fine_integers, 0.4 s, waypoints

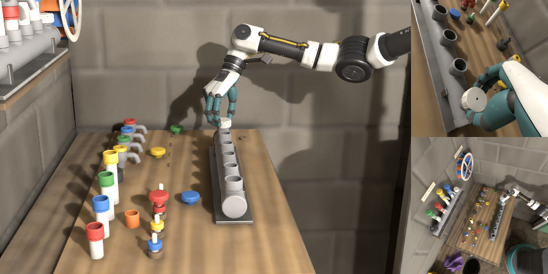R 487 -568 115, -2 1 -100, 84 55 -1, 36, tips 15 20 124, 24 72 125, 6 71 125, -10 43 56, -22 42 51. Base. Camera 829 785 552, -20 -92 -33, -98 21 0
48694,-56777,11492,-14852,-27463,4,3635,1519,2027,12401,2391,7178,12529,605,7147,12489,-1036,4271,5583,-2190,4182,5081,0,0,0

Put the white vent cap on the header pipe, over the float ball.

48569,-56814,11403,-21983,-22410,14,2135,1682,3930,11997,2243,6258,12340,595,6340,12279,-1064,4249,5608,-2121,4097,5152,8,-23,3
